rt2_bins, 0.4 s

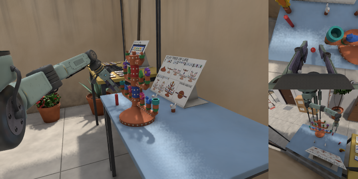R 608 678 114, 56 6 -82, 11 -99 0, 36. Base. Camera 386 -325 408, 31 90 -29, 94 -34 -5

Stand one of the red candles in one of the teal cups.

0 128 128 115 128 128 126 178 128 128 128
